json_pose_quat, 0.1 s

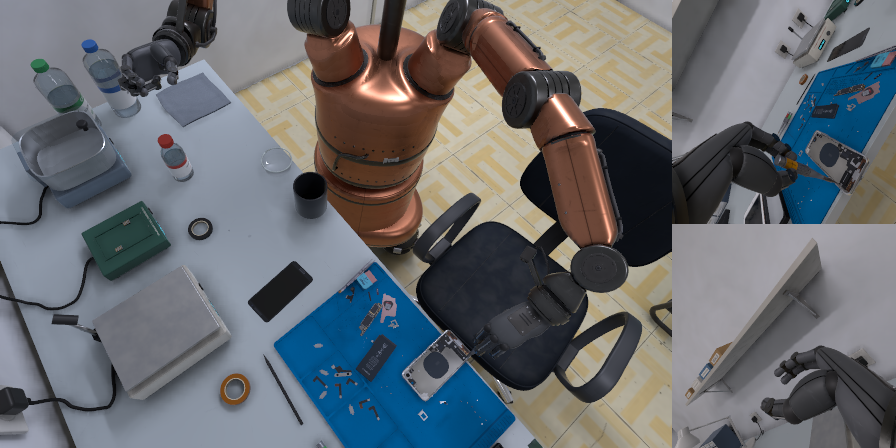R 464 -349 384, 79 60 15, 59 -80 12, 29, tips 13 18 105, 20 60 105, 5 60 105, -9 34 55. L 712 218 118, 22 -10 -97, -56 80 -21, 5, tips 7 -30 102, 18 -47 105, 5 -49 106, -8 -26 62. Camera 874 -42 793, -47 -3 -88, -13 99 3
{"right": {"position": [0.464, -0.349, 0.384], "rotation": [0.198, -0.604, -0.245, -0.732], "gripper": 0.029, "thumb": [0.013, 0.018, 0.105], "index": [0.020, 0.060, 0.105], "middle": [0.005, 0.060, 0.105], "ring": [-0.009, 0.034, 0.055]}, "left": {"position": [0.712, 0.218, 0.118], "rotation": [0.090, -0.303, 0.945, -0.084], "gripper": 0.005, "thumb": [0.007, -0.030, 0.102], "index": [0.018, -0.047, 0.105], "middle": [0.005, -0.049, 0.106], "ring": [-0.008, -0.026, 0.062]}}

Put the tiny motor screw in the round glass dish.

{"right": {"gripper": 0.030, "middle": [0.005, 0.061, 0.105]}, "left": {"position": [0.712, 0.218, 0.119], "rotation": [0.090, -0.304, 0.945, -0.084], "gripper": 0.000, "thumb": [0.010, -0.035, 0.101], "index": [0.018, -0.042, 0.103], "middle": [0.005, -0.046, 0.105]}}
